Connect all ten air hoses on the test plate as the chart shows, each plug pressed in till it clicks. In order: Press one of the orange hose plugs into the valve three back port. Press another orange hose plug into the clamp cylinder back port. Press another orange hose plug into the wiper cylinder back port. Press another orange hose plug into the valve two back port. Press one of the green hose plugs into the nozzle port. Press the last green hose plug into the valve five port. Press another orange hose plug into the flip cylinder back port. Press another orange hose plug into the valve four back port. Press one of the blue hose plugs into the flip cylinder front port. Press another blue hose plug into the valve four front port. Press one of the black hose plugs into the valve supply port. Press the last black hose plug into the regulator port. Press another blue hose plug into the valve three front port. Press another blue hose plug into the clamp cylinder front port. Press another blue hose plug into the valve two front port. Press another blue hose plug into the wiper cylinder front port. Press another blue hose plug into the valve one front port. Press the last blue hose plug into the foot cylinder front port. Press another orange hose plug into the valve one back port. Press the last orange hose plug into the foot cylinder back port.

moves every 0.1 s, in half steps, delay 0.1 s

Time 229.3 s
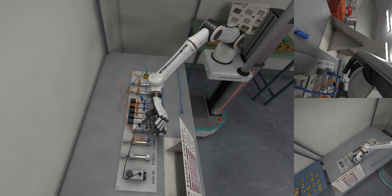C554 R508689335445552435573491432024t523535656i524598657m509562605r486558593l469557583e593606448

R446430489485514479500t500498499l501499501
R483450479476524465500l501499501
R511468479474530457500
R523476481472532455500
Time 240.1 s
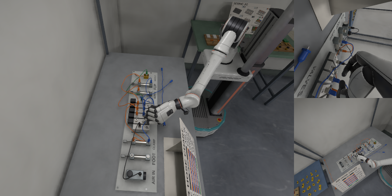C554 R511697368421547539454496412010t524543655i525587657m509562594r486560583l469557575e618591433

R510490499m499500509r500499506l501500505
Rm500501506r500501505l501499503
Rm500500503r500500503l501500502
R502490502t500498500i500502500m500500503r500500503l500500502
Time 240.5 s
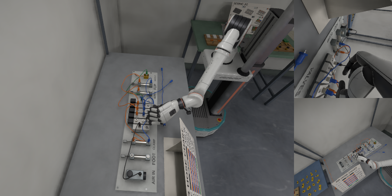C554 R512696368421547540453496412009t524545655i525589657m509562604r486559590l469556580e619590433

R504462504500498504500t500493499i499507499l500500502
R505434510498494508500t500489500i499511499r500499502l500500503
R512436531493484514500t499491501
R519448553491476520500t499495500l501500502
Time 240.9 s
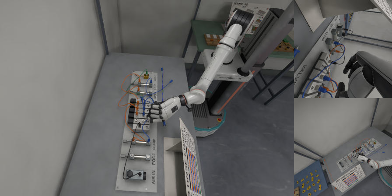C554 R513685370416543534459491409024t524535655i524599656m509561605r486558593l469556584e622582439

R528466572487470517500r500499501l501499501
R532474580481468511500
R534482588478466501500
R533486592474466493500
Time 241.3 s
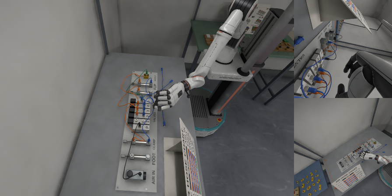C554 R520678384408538506484476404026t523534654i524600656m509561605r486557594l470555585e622571454

R533490596471466485500
R535494596471468479500
R535498596471470473500
R535502598472468467500
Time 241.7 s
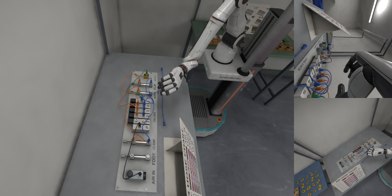C554 R529677403416548474503456410026t523534654i524600656m509561605r486557594l470555585e619564472

R531504596474468463500
R531508594478468461500
R532512588484466459500
R530514586490462457500
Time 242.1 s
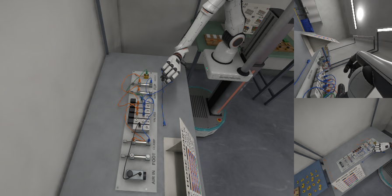C554 R537679420442561446510440421026t523534654i524600656m509561605r486557594l470555585e613565488

R530516584500456458500
R528518580508452460500
R526522575520450465500
R525524565528452469500
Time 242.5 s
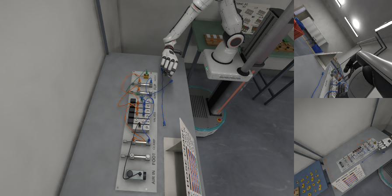C554 R546684437482575436521440423026t523534654i524600656m509561605r486557594l470555585e605571498

R523524557535452472500
R521524551539454476500
R518528545545456478500
R518530541547458480500
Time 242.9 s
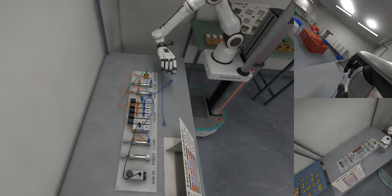C554 R552690449516590459538456419026t523534654i524600656m509561605r486557594l470555585e599576497

R516532535549460482500
R516536531551462483500
R515542527553464485500
R513548523553464487500
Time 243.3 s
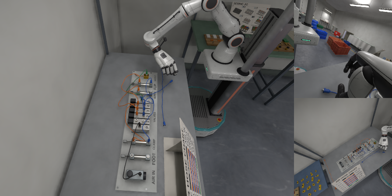C554 R557699459535594501557479420026t523534654i524600656m509561605r486557594l470555585e592584488

R511554519549466490500
R509560512544470492500
R508560508532478496500
R506558502518488499500
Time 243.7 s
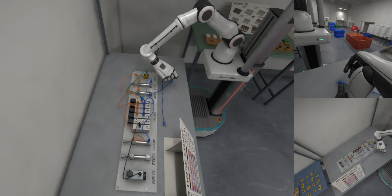C554 R559711463538585537572498431026t523534654i524600656m509561605r486557594l470555585e586596477

R502536502
R502514502
hold
hold
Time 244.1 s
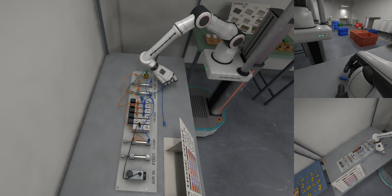C554 R559716464537584540573500432026t523534654i524600656m509561605r486557594l470555585e585599476

R513512489t501503500i500499500
R521526479500498500500t501507500i500495500
R519528483
R510522493i501495500
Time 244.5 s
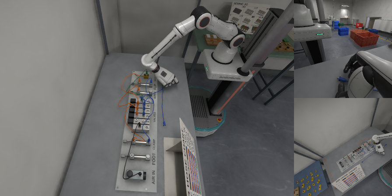C554 R561720460537584541574500433019t524539654i524596656m509561605r486557594l470555585e585601473

R506520498i500495500
R504518500
R502512502t500501500i500495500
R502506502t500502500i500495500
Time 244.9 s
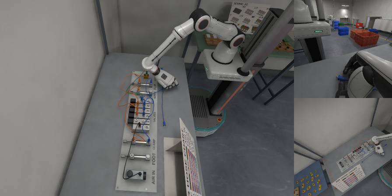C554 R562724460537584540574500433015t524541654i524592656m509561605r486557594l470555585e584603473

R502502502t500502500i500495500
Rt500503500i500495500
R502502502t500503500i501495500
Rt500503500i501495500
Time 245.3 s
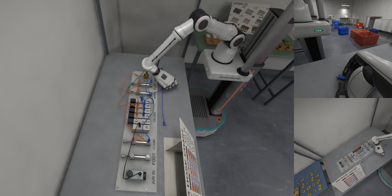C554 R562725460537584540574500433009t525544654i525586656m509561605r486557594l470555585e584603473

Rt500503500i501495500
Rt499503500i500495500
Rt499504500i500495500
Ri500495500
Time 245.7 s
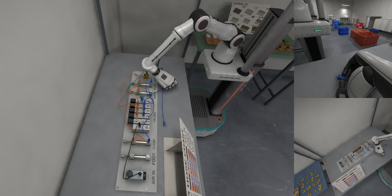C554 R562725460536584540574500433003t525547654i526580656m509561605r486557594l470555585e584603473

Rt499504500i500495500
Rt500502500i501498499
R502496500t500507497i501493496m500501497r500501497l501501497
R504466500498500500500t501512494i502489492m500499495r500500496l501501496
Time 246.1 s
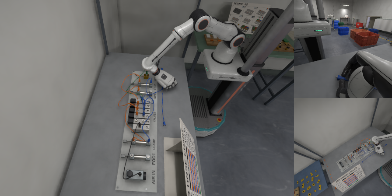C554 R562724460537584540574500433000t525549654i526578656m509561605r486557593l470555584e584603473

R504430498494500502500i502489494m500500495r500500496
R505400484478506509500t502509496i502492496m500500495r500500496l501501496
R506394468461514514500t502510496i502491496m500500495r500500496
R500402456449520517500t502512495i502490494m500500496r500501496l501501497
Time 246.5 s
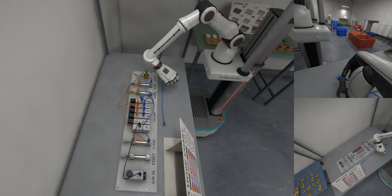C554 R562706455532592525571494430000t525550654i527577656m509562598r486557588l470557579e592586477

R495422448445522519500i502489494m500500496r500501496l500501497
R485438443443524523500t502515494i502487494m500500496r500501496l500501497
R479450441445524525500m500500496r500501496l500501497
R473460439447524527500m500501496r500501496l500501497
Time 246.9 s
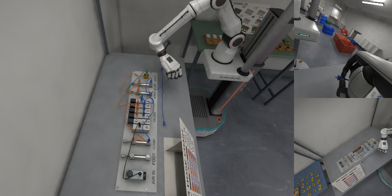C554 R559693440515597482562477425000t525550654i528577656m509561593r486558583l470558575e603573485

R465466436450526532500
R455470438454528536500m500502498r499502498l500501498
R449472441458530538500
R441476447464534542500
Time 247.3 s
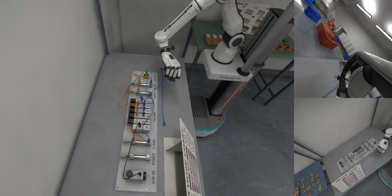C554 R547686424483586451555466423000t525550655i528577656m509563590r486560580l469559573e609568488

R434484457472536547500
R428492466481538549500
R425502478491540550500
R428518494504540548500
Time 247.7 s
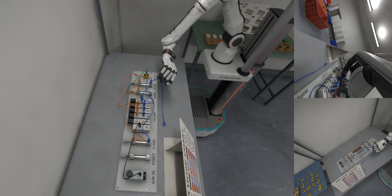C554 R529683416442565451543473414000t525550655i528577656m509564589r486560580l469559572e611566486

R435536511514540545500
R455556526520536533500
R476570533521528519500
R493568524513516511500t503515493r500501499
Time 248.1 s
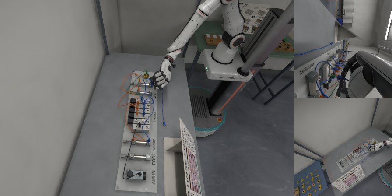C554 R516694421419553476524493403000t525550655i528577656m509564589r486560580l469559572e609569481

R501556510506506504500
R502530504
Rt503513493i501489494m500500499
Rt503511494i500490495
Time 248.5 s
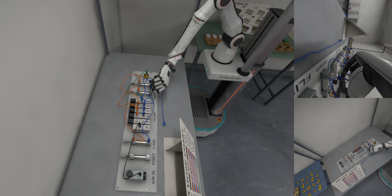C554 R516702423417552479521495402000t525550655i528577656m509564589r486561579l469559572e604573479

Rt502507496i499494497m500501499l500500499
Rt502507497
Ri501495498
R502500502l501500500
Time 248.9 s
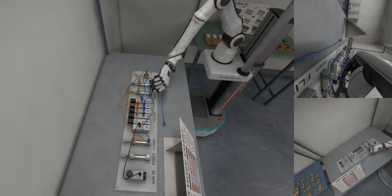C554 R516702423417552479521496402000t526550654i526578657m509565588r486561579l468559571e604573479

R502504502496502502500
R504510502492502504500
R504512502494500502500i501493496
R502510502
